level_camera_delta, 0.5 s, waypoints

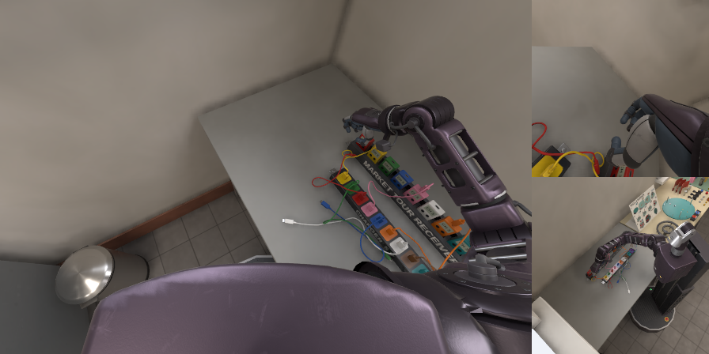R 242 479 371, 0 100 7, -56 -6 83, 14, tips 14 21 91, 14 58 92, 5 36 62, -8 34 56, -17 33 50. Base. Head 0 63. Camera 1435, 0 89 45, 100 0 0

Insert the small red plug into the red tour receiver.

R427543435514483483501t500500500i500500500m500500500l500500500 B500500500 E501500
